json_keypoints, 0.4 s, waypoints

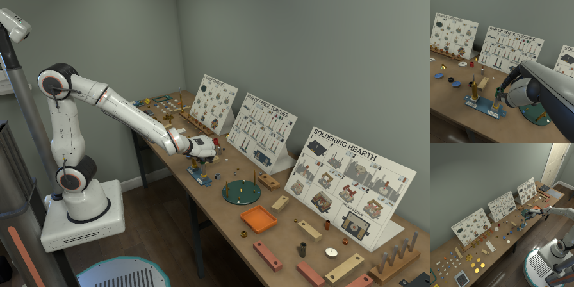R 549 48 134, 4 45 -89, 96 24 16, 0, tips 21 66 175, 21 105 178, 9 64 89, -15 61 80, -31 60 73. Base. Camera 299 -1078 827, 25 84 -48, 95 -31 -7
{"arm": {"points": [544.8, -6.8, 240.6, 539.6, 45.3, 132.1, 558.7, 50.1, 135.4], "thumb": [20.6, 66.1, 175.3], "index": [21.4, 105.4, 178.0], "middle": [9.0, 64.2, 88.7], "ring": [-14.7, 60.7, 79.7], "little": [-31.5, 59.6, 72.5]}, "base": [0.0, 0.0, 0.000]}

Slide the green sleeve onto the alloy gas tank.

{"arm": {"points": [545.5, -8.2, 187.1, 540.3, 45.2, 79.3, 559.5, 49.9, 82.6], "thumb": [21.3, 72.3, 173.1], "index": [22.0, 99.4, 177.2], "middle": [8.1, 63.1, 89.9], "ring": [-14.4, 60.6, 80.0], "little": [-30.6, 58.9, 73.4]}, "base": [0.1, -0.1, 0.000]}
